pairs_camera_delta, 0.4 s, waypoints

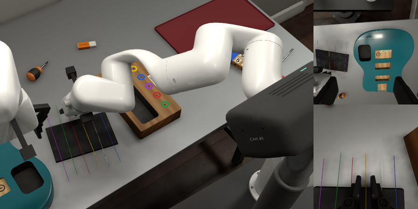R -228 12 1363, -25 18 95, 91 -28 29, 16. L -304 78 1010, -7 60 80, -84 40 -37, 89. Camera 1164, 7 -60 -80

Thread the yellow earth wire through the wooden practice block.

R: position x=-2 y=+10 z=+14 rotation rx=+0.0 ry=-0.2 rz=+0.1 | L: position x=+0 y=+0 z=+0
